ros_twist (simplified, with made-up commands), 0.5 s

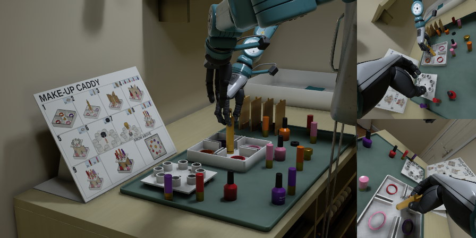R 456 0 123, 1 0 -100, 29 96 0, 16, tips 15 31 125, 24 61 125, 6 63 125. L 356 259 258, 0 0 -100, -71 71 0, 35, tips 15 -22 124, 24 -72 125, 6 -72 125. Base. Camera -209 1301 562, 52 -80 -28, -84 -54 -2

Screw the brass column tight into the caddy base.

right_twist: {linear: {x: 0.000, y: 0.002, z: 0.002}, angular: {x: 0.02, y: 0.00, z: -0.29}}
right_gripper: {position: 0.001}
right_thumb: {thumb_x: 0.000, thumb_y: 0.000, thumb_z: 0.000}
right_index: {index_x: 0.000, index_y: 0.000, index_z: 0.000}
right_middle: {middle_x: 0.000, middle_y: 0.000, middle_z: 0.000}
left_twist: {linear: {x: 0.000, y: 0.000, z: 0.000}, angular: {x: 0.00, y: 0.00, z: 0.00}}
left_gripper: {position: 0.035}
left_thumb: {thumb_x: 0.000, thumb_y: 0.000, thumb_z: 0.000}
left_index: {index_x: 0.000, index_y: 0.000, index_z: 0.000}
left_middle: {middle_x: 0.000, middle_y: 0.000, middle_z: 0.000}
cmd_vel: {linear: {x: 0.000, y: 0.000}, angular: {z: 0.000}}
